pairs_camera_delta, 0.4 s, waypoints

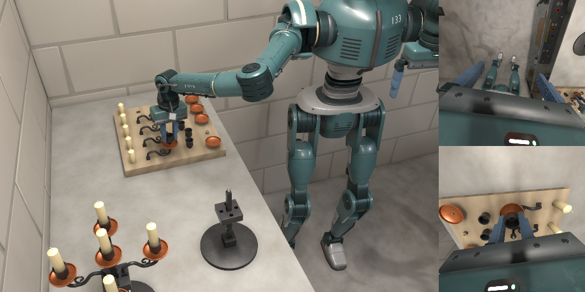R -166 -30 1335, -5 79 61, -89 24 -39, 27. L 486 -136 984, 2 78 63, -99 8 -7, 110. Base. Camera 1780, -2 -78 -63

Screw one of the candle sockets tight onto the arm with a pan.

R: position x=-1 y=+5 z=+4 grip=-27 | L: position x=+0 y=+0 z=+0 | base forward=+0 left=+0 turn_left=+0.0
